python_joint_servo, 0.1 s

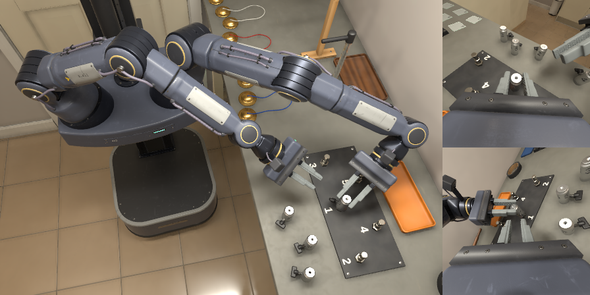R joints -64 79 -19 60 122 1 104, 495 423 111, 52 69 -50, 44 -72 -53, 20. L joints 33 63 -47 39 76 102 56, 552 502 73, 38 -73 -57, -88 -47 0, 27. Torso joints 528. Camera 813 110 976, -48 11 -87, 25 97 -2
right.servo_j([-1.108, 1.378, -0.325, 1.040, 2.133, 0.024, 1.810])
right.gripper.move(0.020)
left.servo_j([0.583, 1.102, -0.814, 0.680, 1.332, 1.781, 0.975])
left.gripper.move(0.027)
torso.move(0.528)

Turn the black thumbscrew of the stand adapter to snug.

right.servo_j([-1.132, 1.360, -0.362, 1.068, 2.126, 0.045, 1.796])
left.servo_j([0.579, 1.094, -0.816, 0.684, 1.332, 1.781, 0.981])
left.gripper.move(0.000)
